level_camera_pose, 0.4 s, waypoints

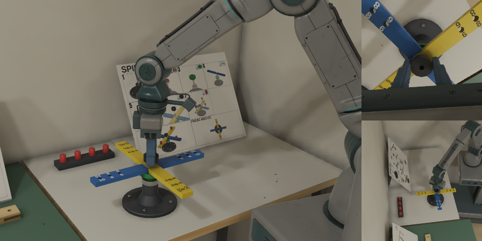R -46 511 1041, 0 100 0, -1 0 -100, 37. Camera 641, 2 37 93, 100 -5 0
R488628510500600500499500400037

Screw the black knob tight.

R488628510500600500515500401048
